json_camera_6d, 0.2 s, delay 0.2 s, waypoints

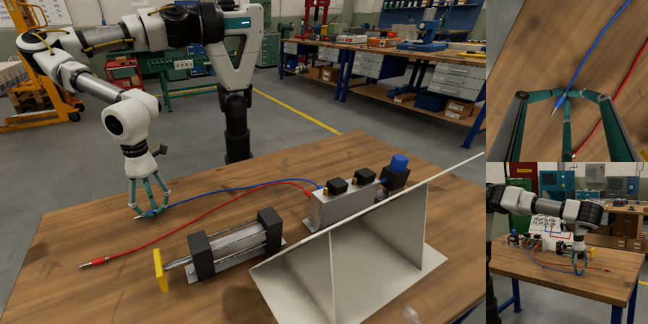R -261 146 698, 4 84 54, 49 45 -75, 13, tips 0 -16 200, 6 4 200, -14 8 199. Base. Camera 496, -4 -85 -53
{"arm": {"position": [-0.261, 0.146, 0.698], "rotation": [0.871, -0.291, 0.396, 0.490, 0.452, -0.745], "gripper": 0.013, "thumb": [0.000, -0.016, 0.200], "index": [0.006, 0.004, 0.200], "middle": [-0.014, 0.008, 0.199]}, "base": [0.000, 0.000, 0.000]}

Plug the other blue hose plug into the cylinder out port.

{"arm": {"position": [-0.261, 0.147, 0.698], "rotation": [0.871, -0.291, 0.397, 0.490, 0.442, -0.751], "gripper": 0.010, "thumb": [0.000, 0.010, 0.189], "index": [-0.025, -0.014, 0.182], "middle": [0.015, -0.009, 0.185]}, "base": [0.000, 0.000, 0.000]}
